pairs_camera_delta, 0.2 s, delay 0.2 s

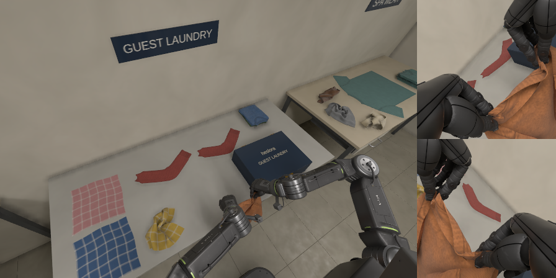R 197 246 818, -13 70 70, -75 -54 39, 0, tips 13 37 105, 19 45 106, 3 43 107, -11 38 103, -23 40 92. L 95 286 778, 7 61 79, 19 77 -61, 0, tips 12 -35 105, 18 -45 106, 4 -43 106, -10 -38 103, -23 -40 91. Base. Camera 1116, 5 -64 -77

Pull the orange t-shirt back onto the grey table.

R: position x=+0 y=+2 z=+1 rotation rx=-0.1 ry=+0.1 rz=-0.3 thumb thumb_x=+7 thumb_y=+47 thumb_z=-34 index index_x=-5 index_y=-30 index_z=-17 middle middle_x=+1 middle_y=-16 middle_z=-9 ring ring_x=+0 ring_y=+0 ring_z=+0 little little_x=+0 little_y=+0 little_z=+0 | L: position x=+0 y=+2 z=+1 rotation rx=-0.2 ry=+0.0 rz=+0.0 thumb thumb_x=+8 thumb_y=-45 thumb_z=-33 index index_x=-4 index_y=+27 index_z=-15 middle middle_x=+1 middle_y=+14 middle_z=-9 ring ring_x=+0 ring_y=+0 ring_z=+0 | base forward=+0 left=+0 turn_left=+0.0
